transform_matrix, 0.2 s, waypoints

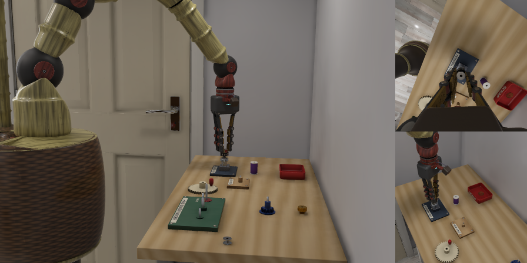R 643 -92 97, 1 0 -100, 97 -24 1, 23. Base. Camera -414 -1369 453, 58 79 -18, 81 -59 0
matrix: 0.240 0.971 0.005 0.643 0.971 -0.240 -0.003 -0.092 -0.002 0.006 -1.000 0.097; gripper: 0.023
base: 0.000 0.000 0.000

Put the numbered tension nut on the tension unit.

matrix: 0.660 0.751 0.010 0.643 0.751 -0.660 0.001 -0.092 0.007 0.007 -1.000 0.095; gripper: 0.013
